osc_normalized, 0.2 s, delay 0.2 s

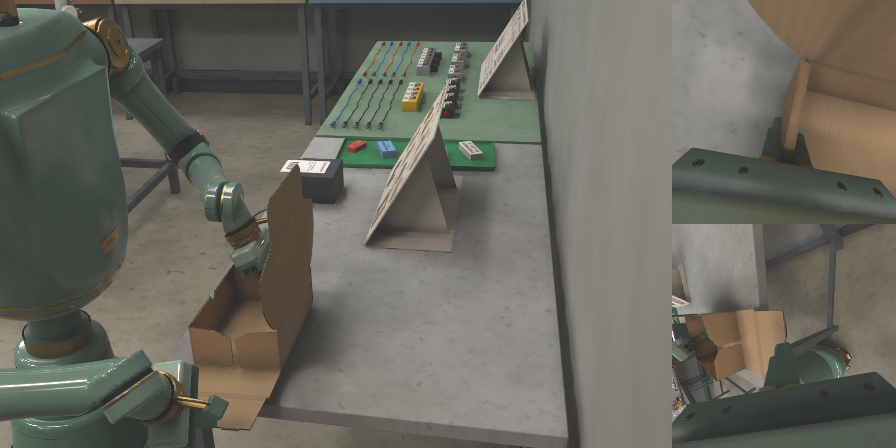R 418 -272 68, 16 62 -77, 18 -79 -59, 0. L 404 146 25, 47 -6 -88, 2 -100 8, 9. Base. Camera 806 -1053 805, -20 87 -45, 98 21 -4

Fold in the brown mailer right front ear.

[-0.002, 0.033, -0.151, 0.022, 0.027, -0.006, 1.00, 0.004, 0.010, -0.002, -0.017, 0.004, 0.004, 0.99, 0.000, 0.000, 0.000]
